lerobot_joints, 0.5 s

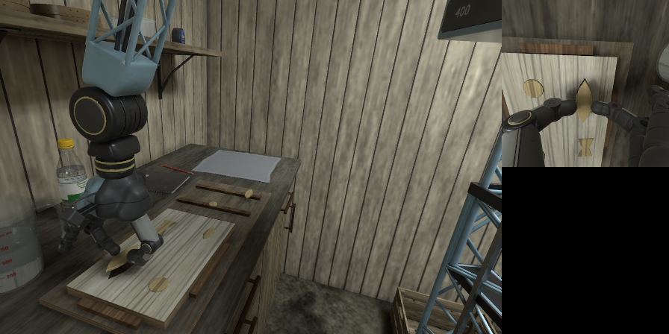R joints -15 77 -10 83 26 19 4, 768 90 52, 5 -1 -100, 96 -27 5, 22, tips 0 -26 158, 30 111 167, 0 19 161, -30 116 164. Torso joints 925. Camera 516 498 402, 3 -94 -34, -100 -5 5
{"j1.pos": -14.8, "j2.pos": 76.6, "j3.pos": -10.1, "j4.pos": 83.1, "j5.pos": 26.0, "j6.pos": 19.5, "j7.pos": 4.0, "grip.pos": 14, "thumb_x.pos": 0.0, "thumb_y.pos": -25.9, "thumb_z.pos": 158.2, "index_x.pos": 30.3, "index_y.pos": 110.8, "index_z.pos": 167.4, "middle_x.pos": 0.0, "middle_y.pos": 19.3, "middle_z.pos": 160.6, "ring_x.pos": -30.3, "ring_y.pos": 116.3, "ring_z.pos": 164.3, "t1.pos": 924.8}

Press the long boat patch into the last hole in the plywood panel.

{"j1.pos": -14.3, "j2.pos": 77.8, "j3.pos": -9.7, "j4.pos": 82.3, "j5.pos": 25.8, "j6.pos": 19.0, "j7.pos": 3.5, "grip.pos": 5, "thumb_x.pos": 0.0, "thumb_y.pos": -23.3, "thumb_z.pos": 157.2, "index_x.pos": 30.3, "index_y.pos": 110.5, "index_z.pos": 167.6, "middle_x.pos": 0.0, "middle_y.pos": 15.1, "middle_z.pos": 159.0, "ring_x.pos": -30.3, "ring_y.pos": 117.2, "ring_z.pos": 163.7, "t1.pos": 924.8}
